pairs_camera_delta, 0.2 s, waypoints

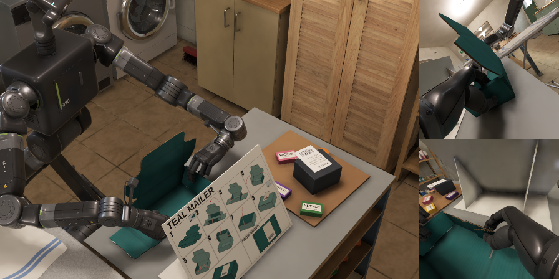R -116 256 1790, 41 12 91, 84 35 -42, 1, tips 16 38 122, 24 55 124, 7 54 123, -10 43 56, -22 42 51. L -49 132 1938, -35 90 26, 58 -2 82, 18, tips 19 -29 123, 23 -61 125, 6 -62 125, -10 -42 56, -22 -41 51. Base. Camera 2279, -1 -75 -66

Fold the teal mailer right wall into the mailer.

R: position x=+0 y=+2 z=+7 rotation rx=+0.1 ry=-0.7 rz=+0.1 grip=-1 thumb thumb_x=+1 thumb_y=+22 thumb_z=-10 index index_x=-2 index_y=-10 index_z=-4 middle middle_x=-1 middle_y=-9 middle_z=-4 ring ring_x=+0 ring_y=+0 ring_z=+0 little little_x=+1 little_y=-1 little_z=+0 | L: position x=+0 y=+5 z=+0 rotation rx=+1.4 ry=+0.6 rz=-1.5 grip=-15 thumb thumb_x=-4 thumb_y=-20 thumb_z=-7 index index_x=-2 index_y=+13 index_z=-5 middle middle_x=-1 middle_y=+9 middle_z=-4 ring ring_x=+0 ring_y=+0 ring_z=+0 little little_x=+0 little_y=+0 little_z=+0 | base forward=+0 left=+0 turn_left=+0.0
